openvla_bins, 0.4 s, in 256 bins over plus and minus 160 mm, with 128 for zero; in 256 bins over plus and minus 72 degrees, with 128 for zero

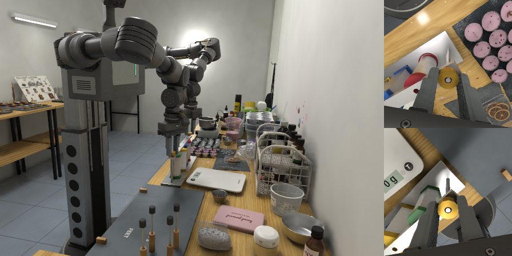R -74 91 972, -4 97 24, -68 15 -72, 25. L -12 21 1261, -3 97 23, 83 -10 54, 26. Base. Camera 461, 4 -97 -24

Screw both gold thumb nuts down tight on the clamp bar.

128 128 128 125 209 148 0 128 127 128 125 209 147 0 128 128 128
